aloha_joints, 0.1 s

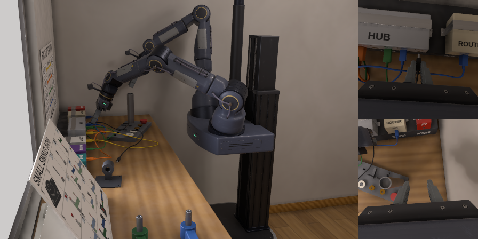R joints 30 -3 14 118 -18 35 -7, 416 -341 199, 44 -1 -90, -2 -100 0, 40. L joints -30 74 15 55 -60 53 66, 621 -155 64, 47 -1 -88, -1 -100 0, 10. Torso joints 429. Base. Camera 646 1603 548, -24 -93 -27, -97 24 1
[-0.529, 1.294, 0.259, 0.958, -1.055, 0.930, 1.159, 0.09, 0.529, -0.046, 0.248, 2.062, -0.308, 0.604, -0.129, 0.36, 0.429, 0.000, 0.000, 0.000]

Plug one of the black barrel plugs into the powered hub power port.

[-0.522, 1.302, 0.262, 0.938, -1.050, 0.934, 1.141, 0.00, 0.529, -0.046, 0.248, 2.062, -0.308, 0.604, -0.129, 0.36, 0.429, 0.000, 0.000, 0.000]
